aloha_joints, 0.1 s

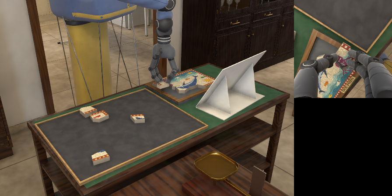R joints 93 52 -112 111 -72 -6 -40, 674 -337 85, 0 -1 -100, -99 -14 0, 26, tips 0 -25 176, 15 23 179, -15 23 178. Torso joints 774. Camera 1423 -1535 710, -51 73 -46, 82 57 -2
[1.625, 0.916, -1.950, 1.942, -1.257, -0.102, -0.704, 0.17, 0.000, -0.025, 0.176, 0.015, 0.023, 0.179, -0.015, 0.023, 0.178, 0.774]

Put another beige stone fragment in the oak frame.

[1.607, 0.890, -1.940, 1.954, -1.245, -0.110, -0.694, 0.07, 0.000, -0.013, 0.173, 0.015, 0.013, 0.176, -0.015, 0.013, 0.175, 0.774]
